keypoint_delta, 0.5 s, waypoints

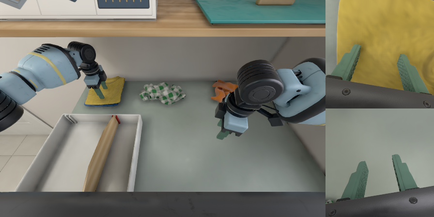R 200 379 202, 1 100 0, -32 0 -95, 40. L -307 449 460, 1 100 0, -6 0 100, 60. Base. Head 0 52. Camera 1278, 0 79 61, 100 0 0

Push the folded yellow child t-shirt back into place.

R500500500 L494503488500500503495499493 B500500500
